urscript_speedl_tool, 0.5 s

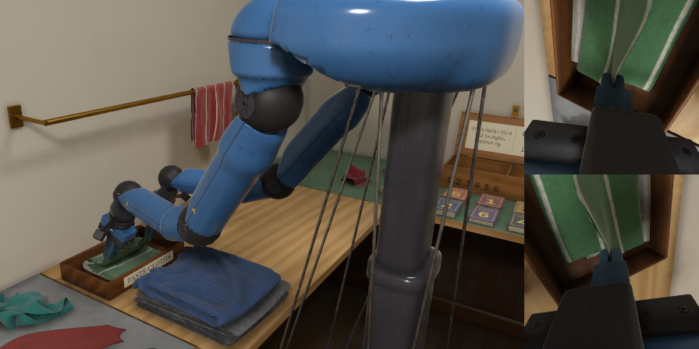R -332 688 1390, -36 90 23, -76 -43 48, 3. L -420 687 1254, -36 90 23, 76 43 -48, 3. Base. Camera 769, 1 33 94, 100 -2 0

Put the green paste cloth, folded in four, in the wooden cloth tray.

speedl(in_tool([0.000, -0.055, 0.024, 0.04, 0.01, 0.00]), a=5) # right
rq_move(255) # right
speedl(in_tool([0.000, 0.054, 0.025, -0.03, 0.00, 0.00]), a=5) # left
rq_move(255) # left
set_base([0.000, 0.000, 0.000])
